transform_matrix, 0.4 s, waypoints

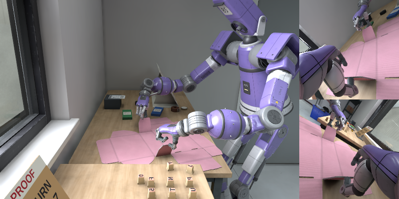R 587 -148 70, 14 25 -96, 47 83 29, 23, tips 19 23 104, 16 77 108, 6 44 74, -10 40 66. L 584 147 70, 15 -24 -96, -50 82 -29, 22, tips 19 -23 104, 16 -77 108, 6 -44 74, -10 -40 66. Base. Camera 945 968 569, -32 -90 -31, -95 33 2
right matrix: -0.869 0.473 0.144 0.587 0.495 0.832 0.253 -0.148 0.000 0.291 -0.957 0.070; gripper: 0.023; thumb: 0.019 0.023 0.104; index: 0.016 0.077 0.108; middle: 0.006 0.044 0.074; ring: -0.010 0.040 0.066
left matrix: -0.853 -0.499 0.153 0.584 -0.522 0.817 -0.244 0.147 -0.003 -0.289 -0.957 0.070; gripper: 0.022; thumb: 0.019 -0.023 0.104; index: 0.016 -0.077 0.108; middle: 0.006 -0.044 0.074; ring: -0.010 -0.040 0.066
base: 0.000 0.000 0.000

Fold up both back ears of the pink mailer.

right matrix: -0.858 0.491 0.150 0.587 0.513 0.821 0.251 -0.131 0.000 0.293 -0.956 0.075; gripper: 0.029; thumb: 0.018 0.016 0.107; middle: 0.006 0.044 0.075
left matrix: -0.839 -0.520 0.159 0.584 -0.544 0.803 -0.242 0.130 -0.002 -0.290 -0.957 0.075; gripper: 0.029; thumb: 0.020 -0.016 0.106
